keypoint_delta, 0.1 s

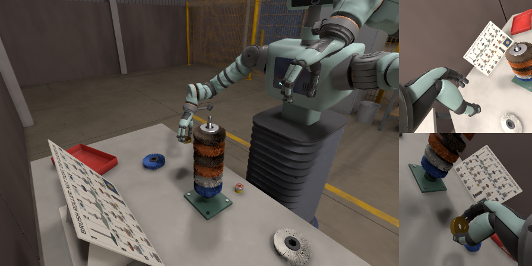R -57 453 814, 1 100 0, -52 0 -86, 34, tips 12 16 105, 20 63 105, 5 61 105. L 212 138 438, 0 100 0, 88 0 47, 52, tips 13 -7 105, 20 -72 105, 5 -72 105. Base. Camera 585, 0 46 89, 100 0 0

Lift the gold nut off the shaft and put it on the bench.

R501554514493501488508501514t502525493i499486497m500488496 L500500499504500503496500499t500500500i500500500m500500500 B500500500
